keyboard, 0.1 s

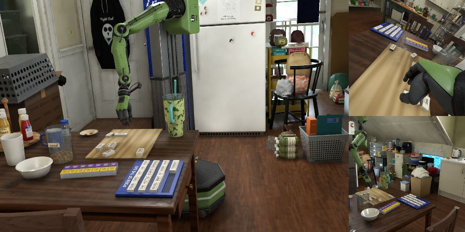R -280 563 1876, 16 99 4, -30 9 -95, 32, tips 15 23 124, 24 71 125, 6 70 125, -10 40 66. Base. Camera 653, -2 28 96, 100 7 0

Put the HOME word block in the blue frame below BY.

> a19 f4 s1 q2 j3
